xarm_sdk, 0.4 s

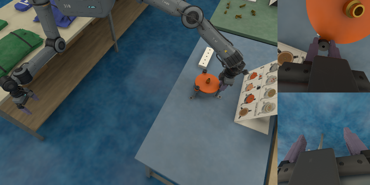R 483 -325 119, 9 11 -99, -99 -9 -9, 94. L 202 827 113, 0 0 -100, -100 -1 0, 27. Base. Camera 892 449 1041, -53 -12 -84, -15 99 -5
right.set_servo_cartesian([483.1, -325.1, 119.4, -174.5, 5.6, -84.3])
right.set_gripper_position(850)
left.set_servo_cartesian([202.4, 826.9, 113.4, 179.7, -0.2, -89.6])
left.set_gripper_position(243)
base.move(0.0, 0.0, 0.0)

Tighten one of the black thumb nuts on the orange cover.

right.set_servo_cartesian([483.0, -325.3, 119.4, -174.5, 5.5, -84.3])
left.set_servo_cartesian([202.4, 827.1, 113.4, 179.8, -0.2, -138.7])
left.set_gripper_position(187)
base.move(-0.1, 0.0, 0.0)
